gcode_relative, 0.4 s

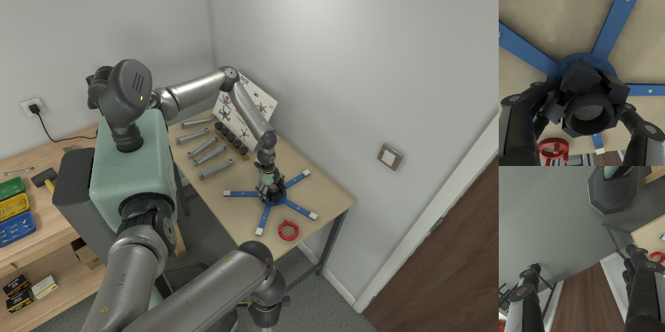R 307 -412 327, 0 0 -100, 10 100 0, 126, tips 0 -75 145, 23 74 147, 0 74 147, -23 74 147. L 519 187 44, 14 -3 -99, 92 37 12, 100, tips 0 59 144, 23 -45 147, 0 -59 146, -23 -43 146. Base. Camera 226 -628 1165, 15 65 -74, 97 -23 -1

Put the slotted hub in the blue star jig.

T2 G91 G1 X-0.1 Y-0.2 Z-1.9 A0.0 B0.0 C0.0 S100.8
T2 M100 (thumb) 0.0 38.4 2.1
T2 M100 (index) 0.0 -24.6 3.2
T2 M100 (middle) 0.0 -29.8 0.1
T2 M100 (ring) 0.0 -19.5 1.9
